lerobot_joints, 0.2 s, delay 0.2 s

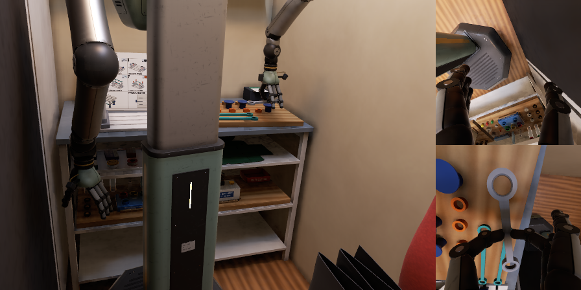R joints 77 89 -117 90 -52 -1 -88, 308 -618 910, -2 -1 -100, -100 3 2, 8, tips 0 -15 129, 23 80 145, 0 10 130, -23 82 144. L joints -49 1 0 96 0 -48 -131, 74 251 671, 0 2 -100, 66 75 2, 126, tips 0 76 145, 23 -74 147, 0 -74 147, -23 -74 147. Torso joints 905. Base. Camera -1014 408 1301, 81 -47 -35, -48 -87 6
{"right_j1.pos": 77.4, "right_j2.pos": 89.4, "right_j3.pos": -116.8, "right_j4.pos": 89.7, "right_j5.pos": -51.8, "right_j6.pos": -0.6, "right_j7.pos": -88.2, "right_grip.pos": 6, "right_thumb_x.pos": 0.0, "right_thumb_y.pos": -15.2, "right_thumb_z.pos": 129.4, "right_index_x.pos": 23.0, "right_index_y.pos": 80.1, "right_index_z.pos": 144.6, "right_middle_x.pos": 0.0, "right_middle_y.pos": 10.4, "right_middle_z.pos": 130.2, "right_ring_x.pos": -23.0, "right_ring_y.pos": 81.9, "right_ring_z.pos": 143.7, "left_j1.pos": -48.7, "left_j2.pos": 1.4, "left_j3.pos": 0.4, "left_j4.pos": 96.5, "left_j5.pos": 0.0, "left_j6.pos": -47.9, "left_j7.pos": -130.8, "left_grip.pos": 100, "left_thumb_x.pos": 0.0, "left_thumb_y.pos": 75.7, "left_thumb_z.pos": 144.9, "left_index_x.pos": 23.0, "left_index_y.pos": -74.1, "left_index_z.pos": 146.5, "left_middle_x.pos": 0.0, "left_middle_y.pos": -74.1, "left_middle_z.pos": 146.5, "left_ring_x.pos": -23.0, "left_ring_y.pos": -74.1, "left_ring_z.pos": 146.5, "t1.pos": 905.3, "forward.pos": 0.0, "left.pos": 0.0, "turn_left.pos": 0.0}

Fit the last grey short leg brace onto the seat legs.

{"right_j1.pos": 79.3, "right_j2.pos": 83.9, "right_j3.pos": -110.7, "right_j4.pos": 103.8, "right_j5.pos": -61.3, "right_j6.pos": -8.5, "right_j7.pos": -90.8, "right_grip.pos": 0, "right_thumb_x.pos": 0.0, "right_thumb_y.pos": 1.6, "right_thumb_z.pos": 117.3, "right_index_x.pos": 23.0, "right_index_y.pos": 77.8, "right_index_z.pos": 144.5, "right_middle_x.pos": 0.0, "right_middle_y.pos": -13.2, "right_middle_z.pos": 113.5, "right_ring_x.pos": -23.0, "right_ring_y.pos": 78.1, "right_ring_z.pos": 144.8, "left_j1.pos": -48.7, "left_j2.pos": 1.4, "left_j3.pos": 0.4, "left_j4.pos": 96.5, "left_j5.pos": 0.1, "left_j6.pos": -47.9, "left_j7.pos": -130.9, "left_grip.pos": 100, "left_thumb_x.pos": 0.0, "left_thumb_y.pos": 75.8, "left_thumb_z.pos": 144.9, "left_index_x.pos": 23.0, "left_index_y.pos": -74.1, "left_index_z.pos": 146.5, "left_middle_x.pos": 0.0, "left_middle_y.pos": -74.1, "left_middle_z.pos": 146.5, "left_ring_x.pos": -23.0, "left_ring_y.pos": -74.1, "left_ring_z.pos": 146.5, "t1.pos": 905.4, "forward.pos": 0.1, "left.pos": 0.0, "turn_left.pos": 0.0}
